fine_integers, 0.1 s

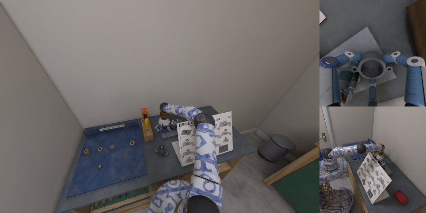R 630 22 19, 0 0 -100, 81 59 0, 54, tips 0 -37 139, 30 17 137, -30 17 137. Base. Camera 26 139 754, 78 -11 -61, -13 -99 0
63044,2248,1869,-14176,-28014,12,5448,0,-3669,13923,2990,1697,13691,-3008,1721,13679,0,0,0

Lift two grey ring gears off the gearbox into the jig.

63058,2261,1989,-14177,-28015,18,5780,0,-3817,14121,3081,1769,13930,-3104,1789,13919,10,-3,1
